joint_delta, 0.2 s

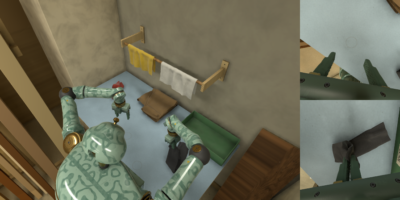R joints 104 7 -114 76 -106 97 -48, 495 -58 124, -8 -18 -98, 99 -12 -6, 5. L joints 128 65 -121 118 -110 99 -139, 411 318 220, 0 0 -100, 39 -92 0, 70. Torso joints 352. Base. Camera -57 -355 1158, 53 47 -70, 65 -76 -2

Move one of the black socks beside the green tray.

R478496496440511484413495 B500500500
